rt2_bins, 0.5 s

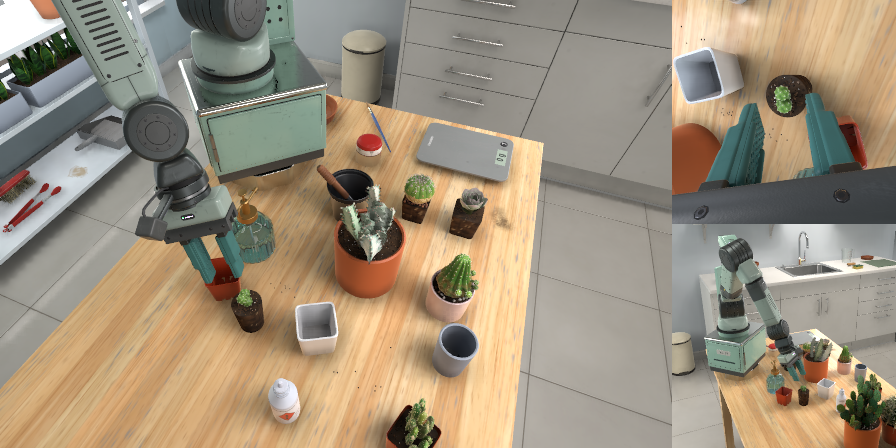R 392 -165 155, 37 10 -92, -31 -92 -23, 35. Camera 783 -153 664, -60 27 -75, 39 92 1

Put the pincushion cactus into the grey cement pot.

0 132 131 121 130 126 126 159
